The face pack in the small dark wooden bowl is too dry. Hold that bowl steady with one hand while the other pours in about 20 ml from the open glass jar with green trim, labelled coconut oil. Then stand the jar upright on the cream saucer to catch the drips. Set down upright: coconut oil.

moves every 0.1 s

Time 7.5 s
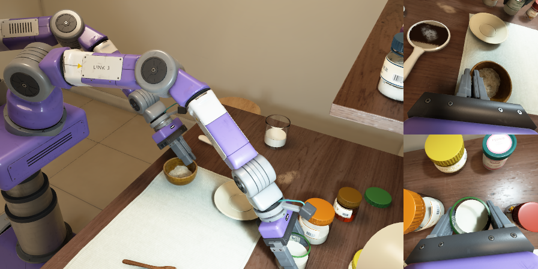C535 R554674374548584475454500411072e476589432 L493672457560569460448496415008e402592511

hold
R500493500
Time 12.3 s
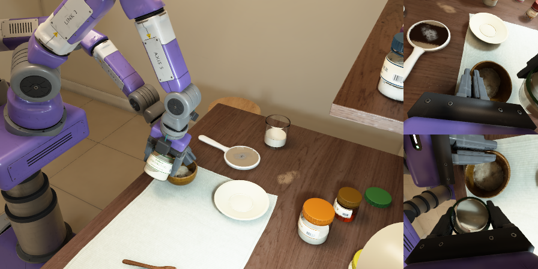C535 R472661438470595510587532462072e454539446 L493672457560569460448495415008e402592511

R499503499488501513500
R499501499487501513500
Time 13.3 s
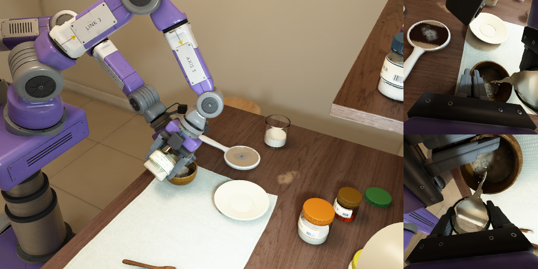C535 R471661437442580484574544450072e465553463 L493672457560569460448495415008e402592512

R500499500500500501500
R500500500499500501500
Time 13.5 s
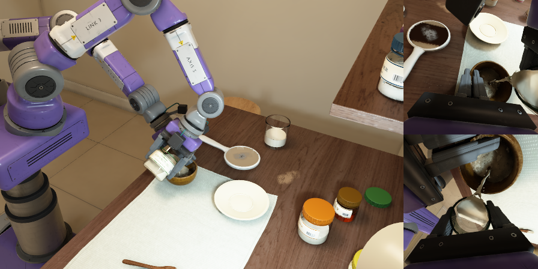C535 R471661437441579484574545450072e465553463 L493672457560569460448495415008e402592512

R500500500499500501500
R500500500499500502500
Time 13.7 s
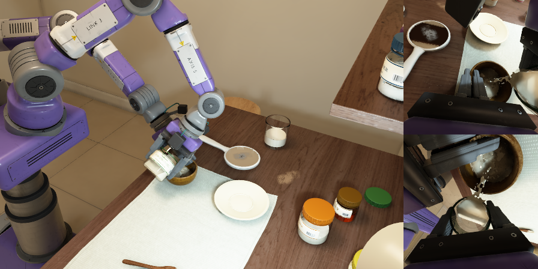C535 R471661437441579483574545450072e465554464 L493672457560569460448495415008e402592512

hold
R500499500499500501500
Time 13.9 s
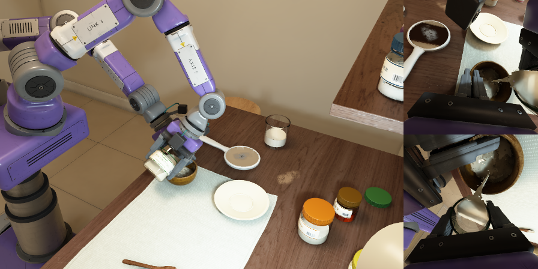C535 R471661437440578483573546449072e466555464 L493672457560569460448495415008e402592512

R500499500
hold
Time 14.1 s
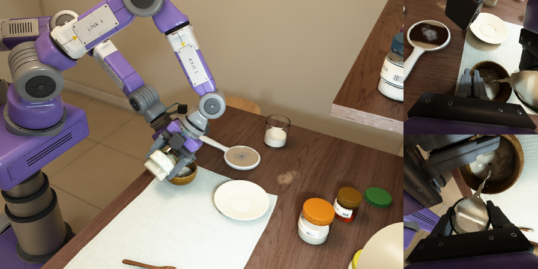C535 R471661437439578482573545449072e466555464 L493672457560569460448495415008e402592512

hold
hold
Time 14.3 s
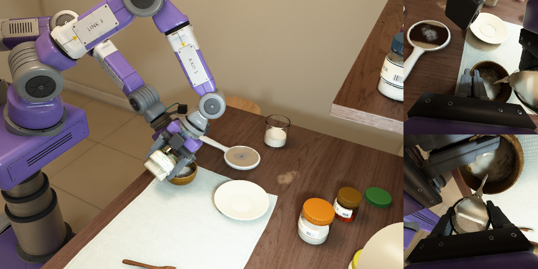C535 R471661437439578482573545449072e466555464 L493672457560569460448495415008e402592512

hold
hold
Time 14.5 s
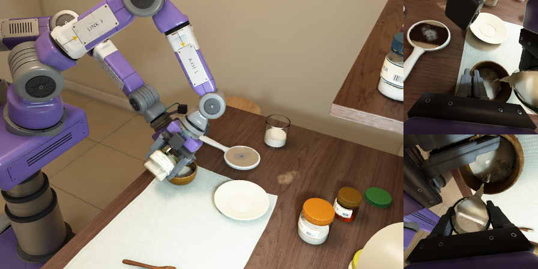C535 R471661437439578482573545449072e466555464 L493672457560569460448495415008e402592512

R501499500503500496500
R501499501507500493500
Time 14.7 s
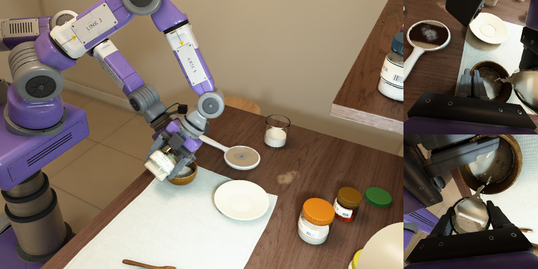C535 R471661437443581485575544451072e465554464 L493672457560569460448495415008e402592512

R500500501509500490500
R501500501510500488500
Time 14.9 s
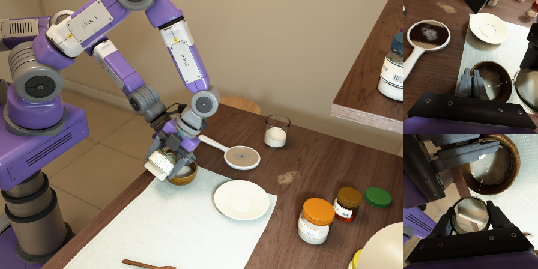C535 R471662438449586491579541454072e463550460 L493672457560569460448495415008e402592512

R502500501511500488500
R502500502511500488500
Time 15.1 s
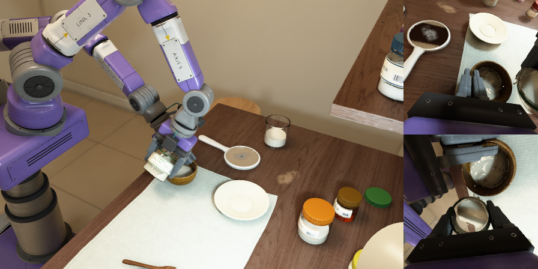C535 R471662438458591498582538457072e460546456 L493672457560569460448495415008e402592512

R502499501511500488500
R501497501511500488500
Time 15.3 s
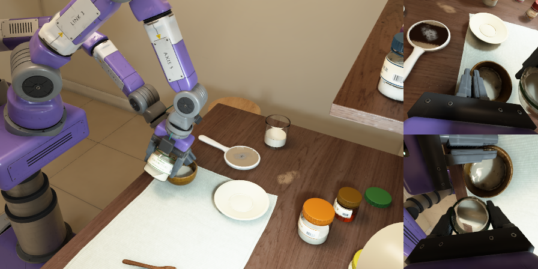C535 R472662438466594506586533460072e458542451 L493672457560569460448495415008e402592512

R500495500511500488500
R500495500512500488500
